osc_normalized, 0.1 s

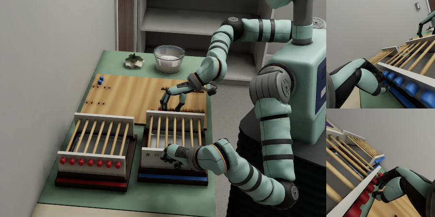R 358 317 89, 10 27 -96, 79 56 24, 14, tips 13 26 105, 20 52 105, 6 53 105. L 207 540 92, 40 -25 -88, -91 -26 -33, 11, tips 13 -22 104, 13 -55 105, 5 -37 62. Base. Camera -285 1362 890, 45 -71 -54, -82 -56 4

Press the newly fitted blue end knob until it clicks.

[0.018, -0.048, 0.012, 0.000, 0.000, 0.000, 0.60, 0.000, 0.000, 0.000, 0.006, 0.002, 0.000, 0.000, 0.000, 0.000, -0.012, 0.027, 0.049, 0.000, 0.000, 0.000, 0.66, 0.000, 0.000, 0.000, 0.006, 0.000, 0.002, 0.000, 0.000, 0.000, 0.000, 0.000, 0.000]
